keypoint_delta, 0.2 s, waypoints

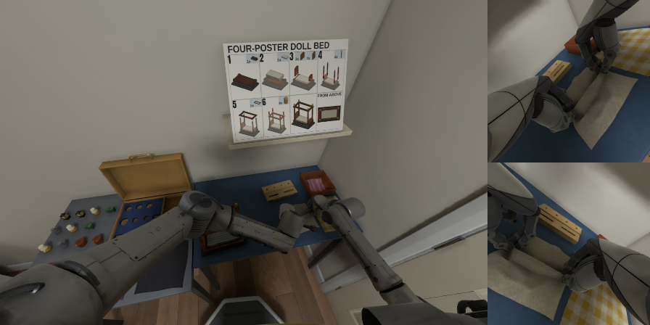R 340 764 406, -5 100 -3, -27 1 96, 0, tips 18 48 132, 26 60 135, 6 56 133, -11 47 60. L 211 770 366, 5 100 -1, -13 0 -99, 0, tips 19 -49 131, 26 -62 135, 6 -58 133, -11 -47 60. Base. Head -4 45. Camera 784, 0 71 71, 100 0 0

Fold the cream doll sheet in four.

R500498500t501516493i498491497m500495497r500500500 L500501499500499499500499499t500488495i498510496m500506497r500501500 B500500500
